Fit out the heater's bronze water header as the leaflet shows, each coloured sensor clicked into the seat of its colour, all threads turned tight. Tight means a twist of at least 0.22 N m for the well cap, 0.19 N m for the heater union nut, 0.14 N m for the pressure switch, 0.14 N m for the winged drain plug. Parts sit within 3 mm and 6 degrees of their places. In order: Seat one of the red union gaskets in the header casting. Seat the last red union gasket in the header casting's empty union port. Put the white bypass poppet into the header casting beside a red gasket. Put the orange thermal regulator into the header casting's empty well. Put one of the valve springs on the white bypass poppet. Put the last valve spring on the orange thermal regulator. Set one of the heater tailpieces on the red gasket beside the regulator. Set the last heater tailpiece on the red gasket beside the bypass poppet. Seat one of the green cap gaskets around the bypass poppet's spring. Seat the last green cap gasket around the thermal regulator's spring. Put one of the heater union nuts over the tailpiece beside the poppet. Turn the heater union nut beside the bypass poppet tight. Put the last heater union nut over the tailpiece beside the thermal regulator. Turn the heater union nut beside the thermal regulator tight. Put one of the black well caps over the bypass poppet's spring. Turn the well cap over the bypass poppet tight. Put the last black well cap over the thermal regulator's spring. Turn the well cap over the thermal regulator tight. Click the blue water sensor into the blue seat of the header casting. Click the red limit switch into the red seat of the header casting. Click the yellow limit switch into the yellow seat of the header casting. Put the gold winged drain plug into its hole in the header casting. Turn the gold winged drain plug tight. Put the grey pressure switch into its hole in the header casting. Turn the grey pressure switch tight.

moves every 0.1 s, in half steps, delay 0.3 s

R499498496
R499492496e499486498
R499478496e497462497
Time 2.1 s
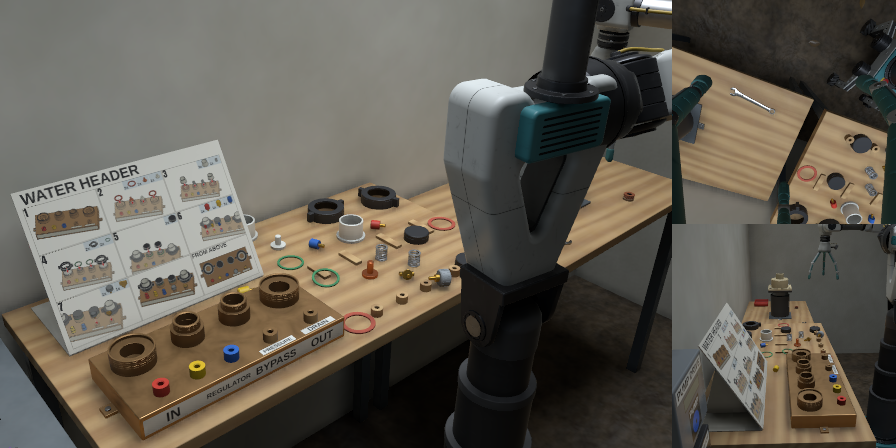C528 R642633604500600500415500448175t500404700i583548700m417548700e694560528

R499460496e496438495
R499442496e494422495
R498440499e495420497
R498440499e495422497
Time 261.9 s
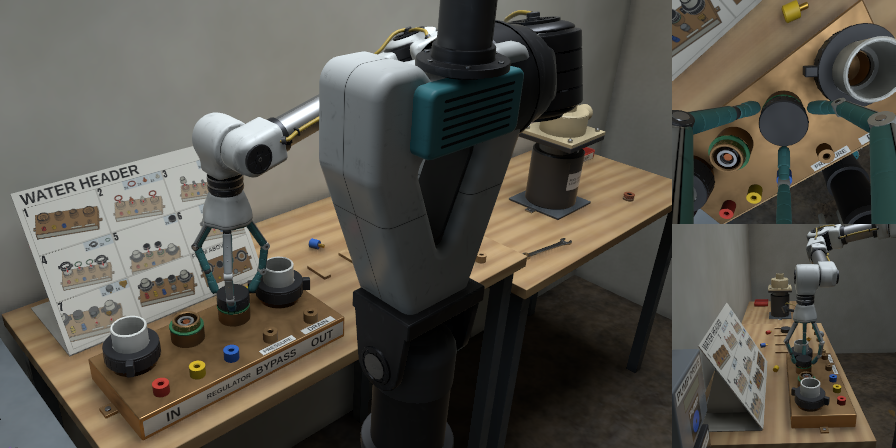C528 R456672507500600500597500476062t500462700i532519700m468519699e536574545

hold
hold
hold
R499498498500502500500t500506500i495497500m504498500
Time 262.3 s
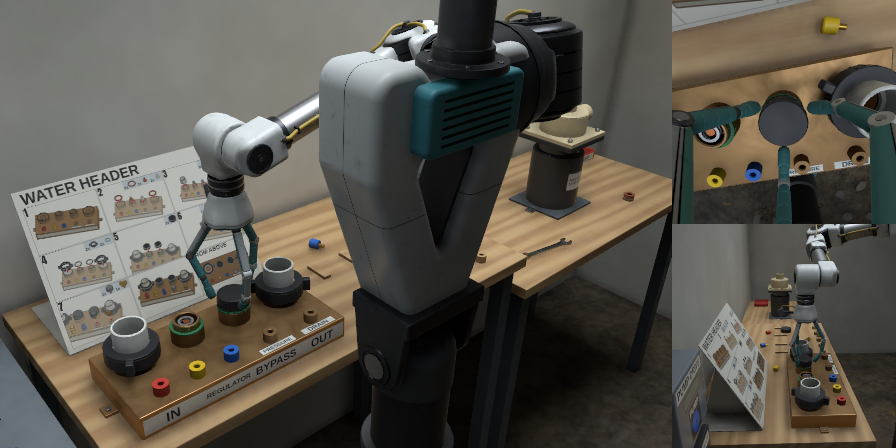C528 R456672507500600500600500501062t500462700i532519700m468519699e535573545

R499498498500506500500
R499498498500512500500t500506500i495497500m504498500
R501498498502524499500t500500499i499500499m504498500
R501498498502562499500t500504499i496498499e506508500
R501498498502604499500t500510498i489494498m509494498
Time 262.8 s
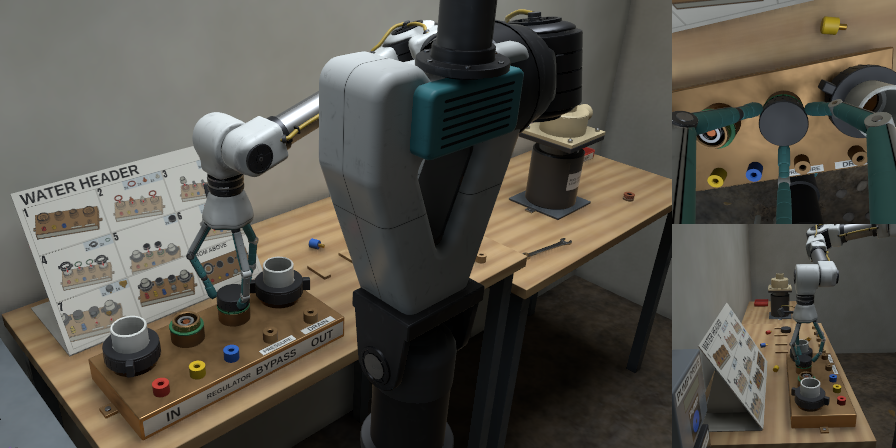C528 R456672507500600500600500498055t500466700i529517700m471517699e535573545

R499498498500638500500t500516497i483491496m515490496
R499498498500652500500t500517496i482490495m517489495
R499500496500656500500m517488495
R499498496501658502500t500515496e513534494
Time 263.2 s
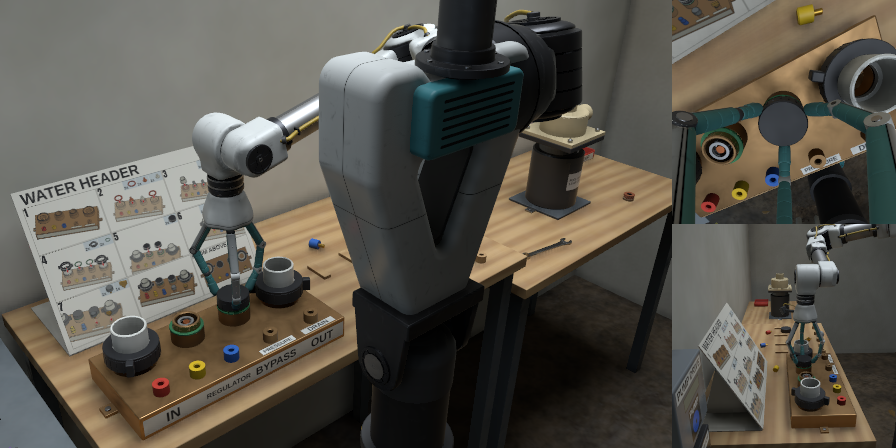C528 R456672508500600500588500453052t500467700i528516700m472517700e536576545

R499498496502658501500
R501498496500660500500
R499498496500660500500
R499498498500660500500
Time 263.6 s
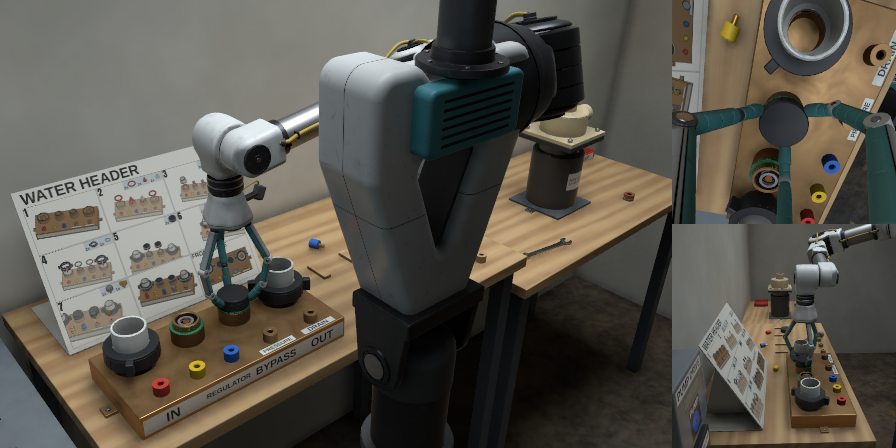C528 R456672508500600500531500405052t500468699i527516699m472517699e538581544

R499498498502658499500
R499498498502658499500e513538488
R499498498502658499500
R499498498500658500500
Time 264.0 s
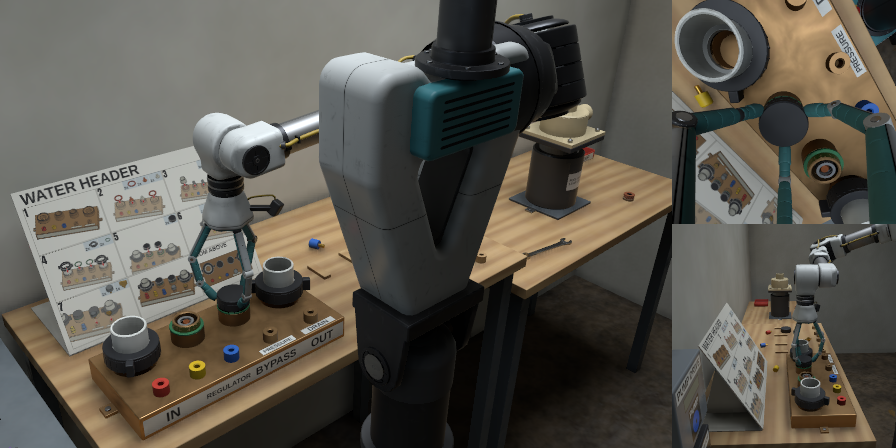C528 R456672507500600500437500422052t500468699i527516699m472517699e540589542

R499498498500658500500t500514497m517486495
R501498498502658499500
R501498498502660499500e511544480
R501498498502660499500
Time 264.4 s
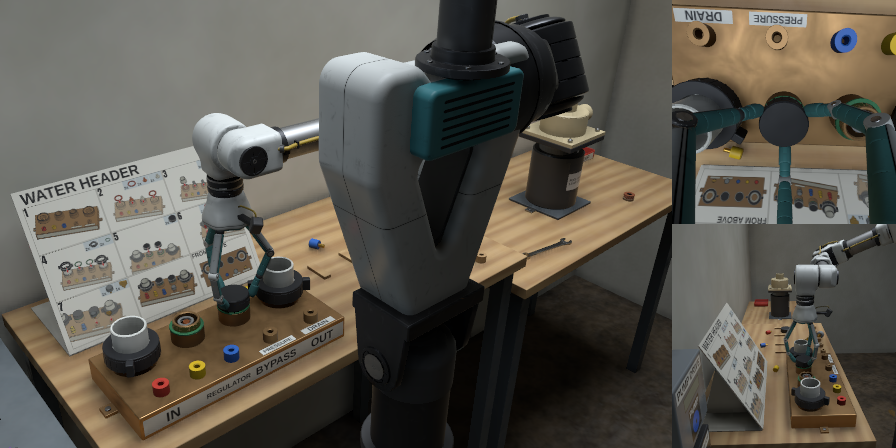C528 R456672507500600500400500499052t500468699i527516699m472517699e542596539

R501498498500660500500
R501498498500658500500
R501498498500658500500e508548469
R501498498502650499500
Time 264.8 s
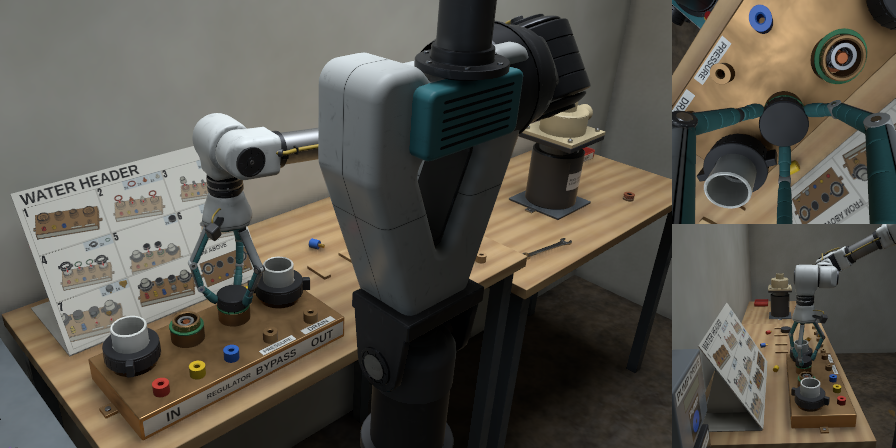C528 R456672507500600500436500577052t500468699i528516699m472517699e543604535

R501498496502610499500
hold
R501498496500524500500
Rm516486494
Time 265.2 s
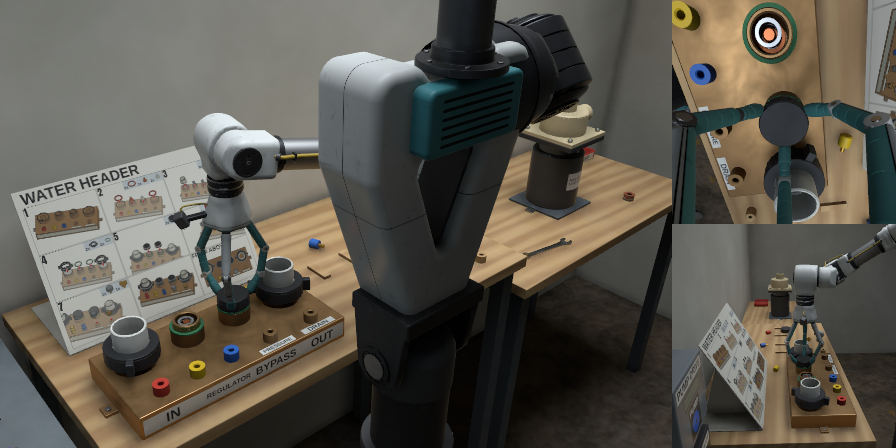C528 R456672508500600500513500599052t500467699i528516699m472517699e544611530

R501498498500502500500
hold
hold
R501496496t500507499i491495498m508493498
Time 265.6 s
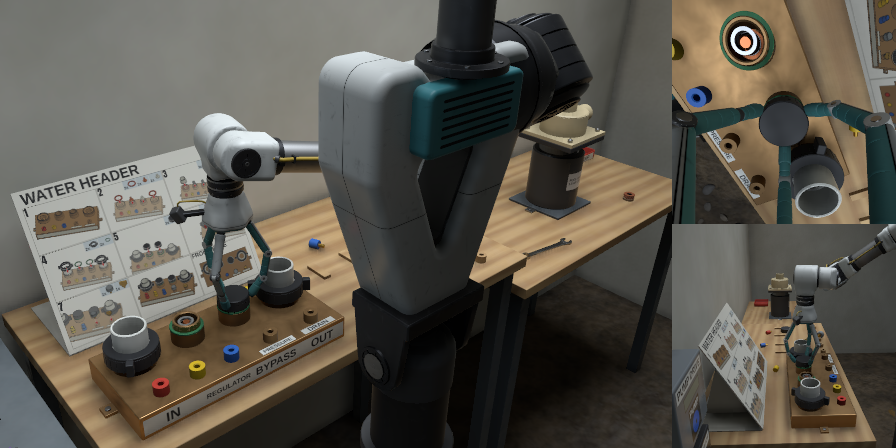C528 R456673508500600500523500597052t500467699i528516699m473517699e544612529

Rt500501500i500501500m500501500
Rt500499500i501501500m499501500
R499496496500492500500t500499500i501501500m498501500
R499498498500454500500t500498500i501500500m498500500
R499500498500410500500t500497500i502501500m498501500
R499500498500376500500m498501500e499454534
R499498498500360500500t500499500
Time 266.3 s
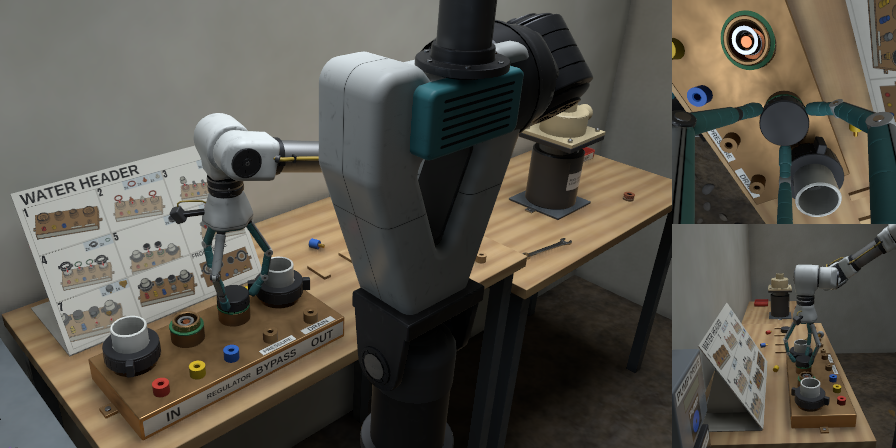C528 R456672507500600500517500599057t500465699i530518700m470518699e544612529

R499498498500354500500i502501500m498500500
R501498498500352500500i501501500
R501498496499352498500t500499500
R501498498499352498500e495450524
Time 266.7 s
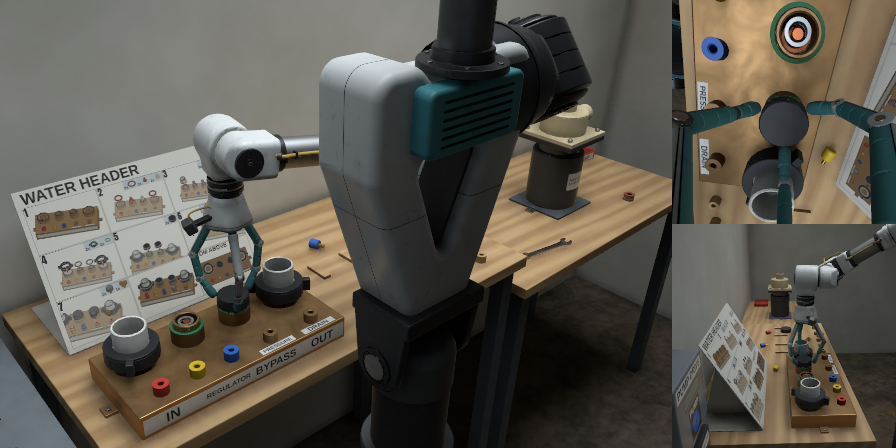C528 R456673508500600500447500585061t500463699i532518700m469519699e543605534

R499496498500352500500
R499498498500352500500
R499498498500352500500
R499498496499352498500
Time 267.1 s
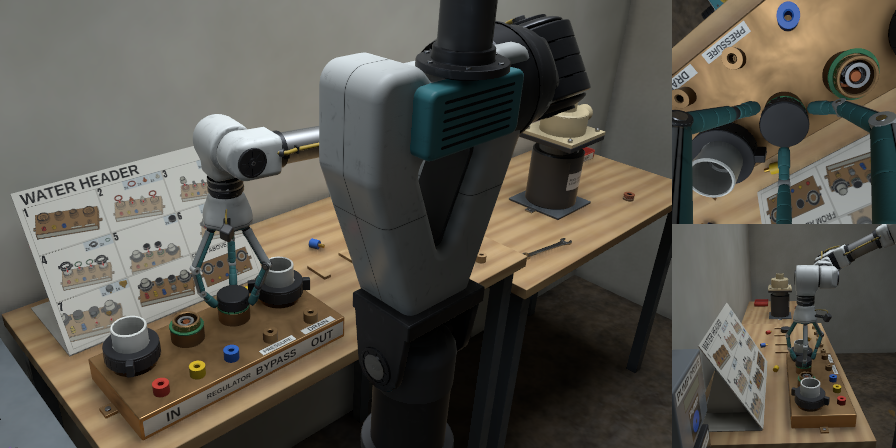C528 R456673507500600500404500529062t500462699i532519699m468519699e542599537

R499498498499354498500
R499498498500352500500e490456515
R499498498500352500500
R501496498500352500500
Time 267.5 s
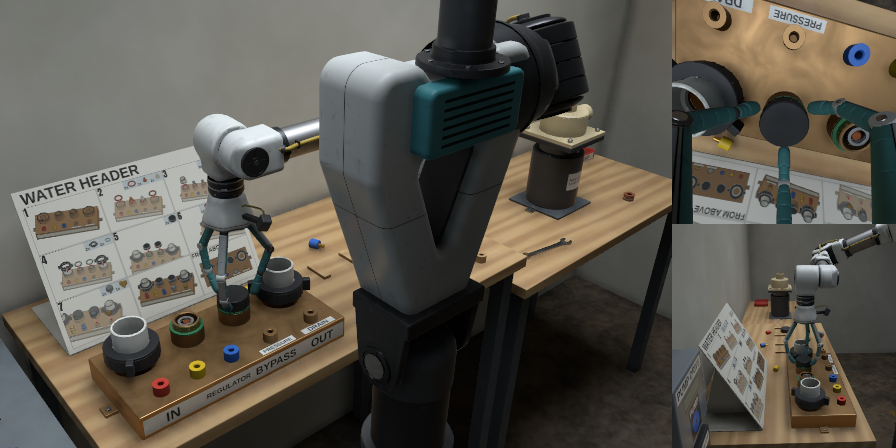C528 R456673508500600500420500440062t500462699i532519699m468519699e540591541

R499496496500352500500
R499498496500352500500
R501498496500352500500
R499498498500352500500e490460509
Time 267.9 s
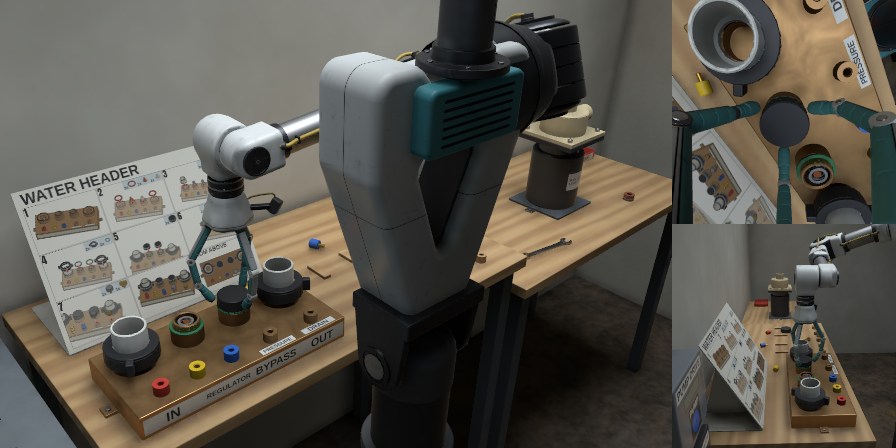C528 R456672508500600500489500401062t500462699i532519699m468519699e539584543

R501498498500352500500
R499498498500352500500
R499498498502354499500
R499496498502360499500
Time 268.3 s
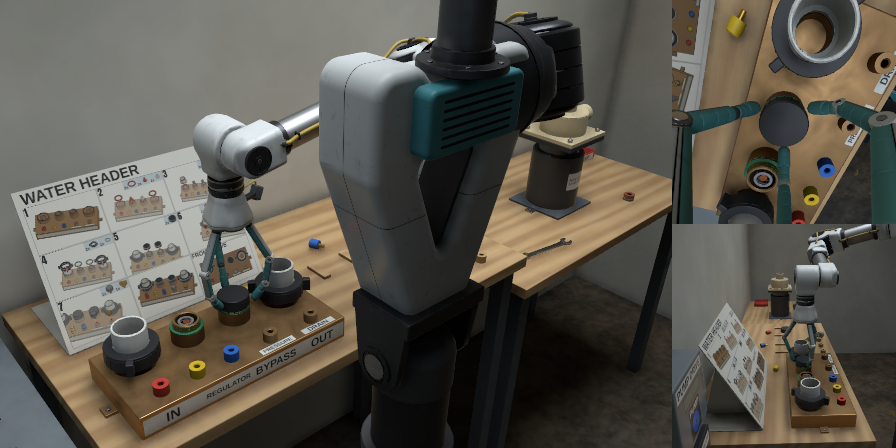C528 R456673507500600500566500425062t500462699i532519699m468519699e537578544

R501498498500398500500
R499498498500442500500
hold
hold
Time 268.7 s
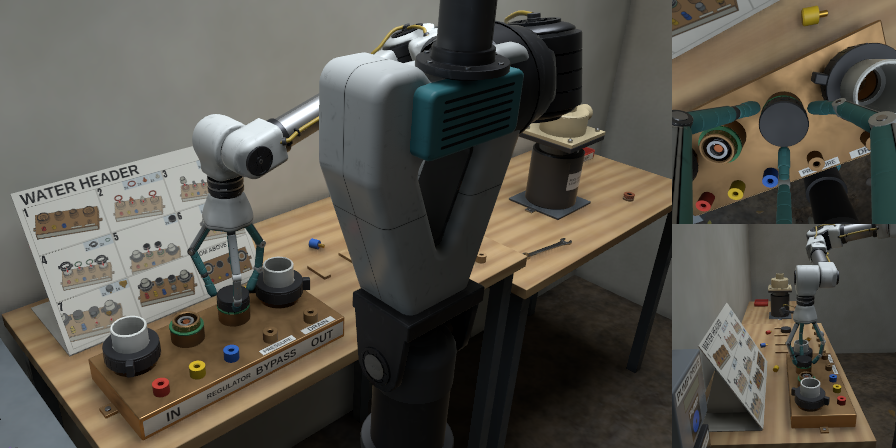C528 R456672508500600500600500491062t500462699i532519699m468519699e535573545

hold
hold
R501498496500504500500t500505500i496497500m504498500
R501498496500508500500
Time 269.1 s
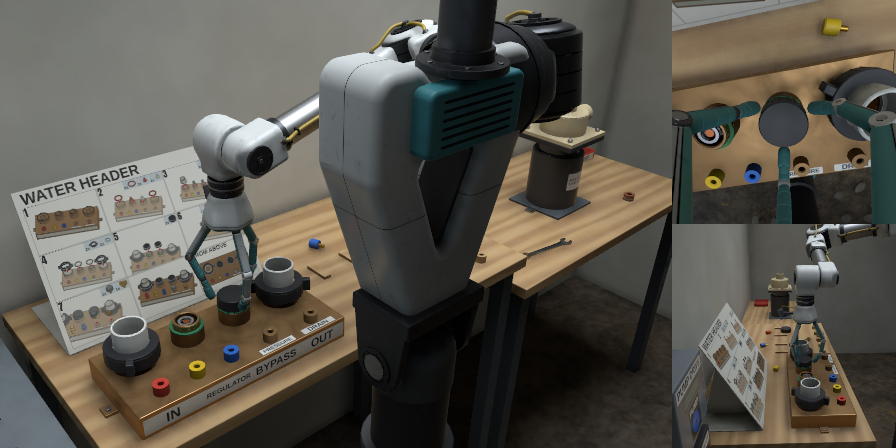C528 R456673508500600500600500501062t500462699i532519699m468519699e535573545

R501498496500512500500t500505500i496497500m504498500
R499498498500522500500t500499500i499500500m504497500
R501498498500560500500t500503499i494498499m504497499e504508499
R501498496500600500500t500509498i487494497m510493498
R499498496502632499500t500515497i481490495m517490495
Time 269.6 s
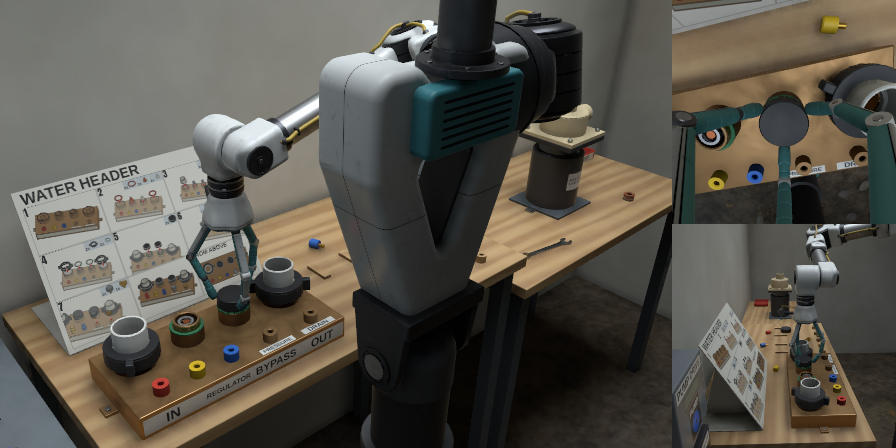C528 R456673507500600500600500497055t500466699i530517700m471518699e535573545

R499498496502646499500m517490495
R499498496500650500500m517490495
R501498498500652500500
R501498498500652500500i481491495e513532494
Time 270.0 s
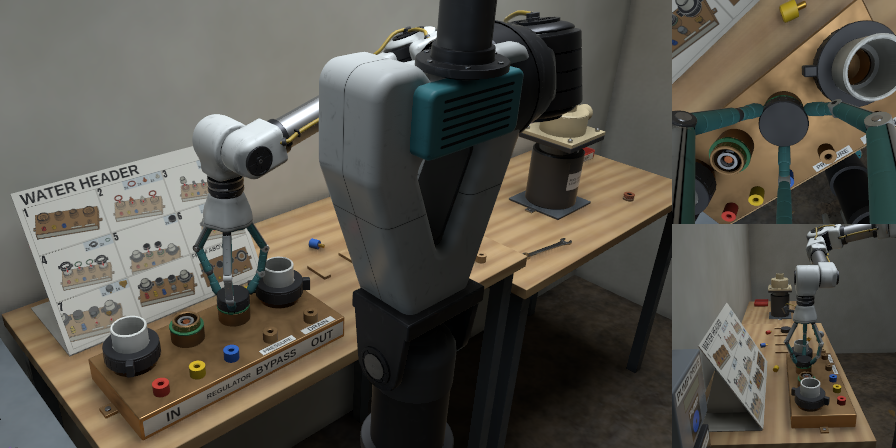C528 R456673507500600500578500438052t500468699i529516699m473517699e536577544

R501498498502652499500
R501498496502652499500
R501498496502652499500
R501498496500652500500
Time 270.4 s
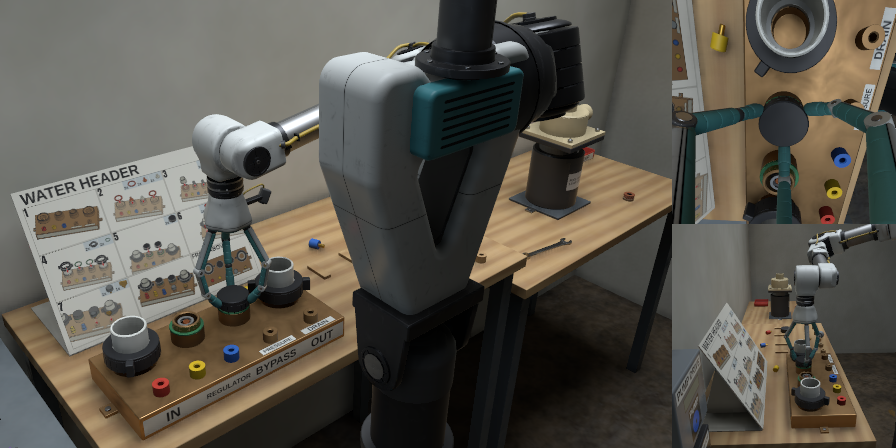C528 R456673507500600500505500400052t500468699i528516699m472517699e538583543

R501498498500652500500
R499498496500650500500e513538488
R499498496502650499500
R499498496502652499500
